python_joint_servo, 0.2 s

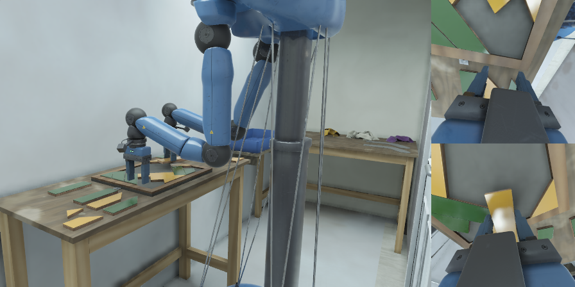R joints -20 14 97 0 -111 -51, 487 -67 49, 0 0 -100, 95 -32 0, 49. L joints 11 -9 123 0 -114 -101, 360 271 48, 1 -1 -100, -100 0 -1, 62. Torso joints 746. Base. Camera -450 1064 388, 51 -84 -18, -85 -52 2
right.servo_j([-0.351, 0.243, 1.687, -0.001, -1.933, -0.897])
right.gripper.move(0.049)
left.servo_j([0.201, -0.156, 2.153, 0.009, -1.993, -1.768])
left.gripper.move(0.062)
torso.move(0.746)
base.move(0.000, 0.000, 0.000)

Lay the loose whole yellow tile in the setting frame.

right.servo_j([-0.460, 0.329, 1.563, 0.003, -1.893, -0.633])
right.gripper.move(0.039)
left.servo_j([0.319, -0.115, 2.113, 0.003, -1.993, -1.889])
